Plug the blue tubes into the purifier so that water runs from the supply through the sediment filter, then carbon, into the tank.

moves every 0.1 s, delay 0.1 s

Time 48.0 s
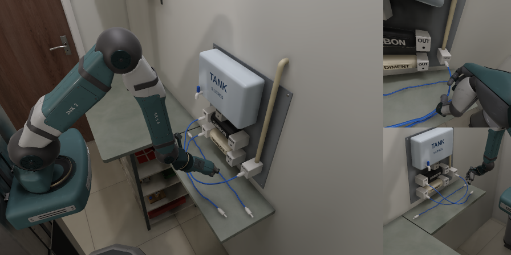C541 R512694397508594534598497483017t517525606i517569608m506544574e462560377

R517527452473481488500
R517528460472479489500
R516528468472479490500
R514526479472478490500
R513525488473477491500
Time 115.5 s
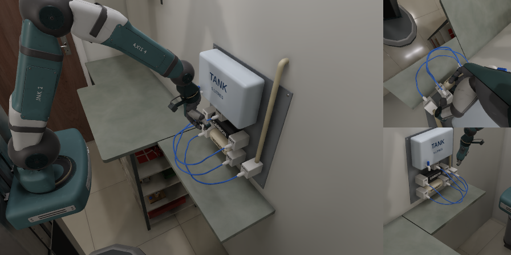C541 R509642411557574464468561573028t516517607i516577608m506544575e425535375

R494486494
hold
hold
hold
hold
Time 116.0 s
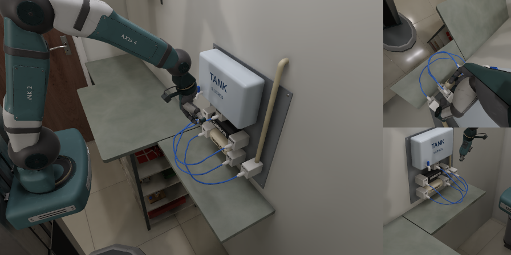C541 R506637409555575462469560574028t516517607i516577608m506544575e423534374

hold
hold
R500500500
hold
hold
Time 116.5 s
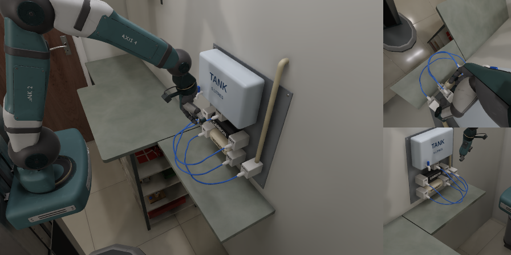C541 R506637409555575462469560574028t516517607i516577608m506544575e423534374

hold
hold
hold
hold
hold
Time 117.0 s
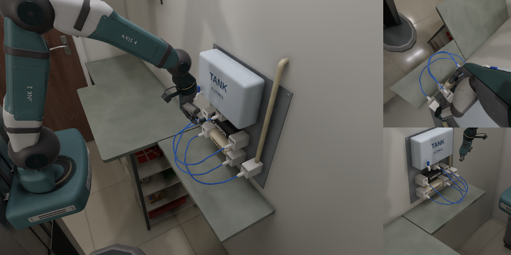C541 R506637409555575462469560574028t516517607i516577608m506544575e423534374

done
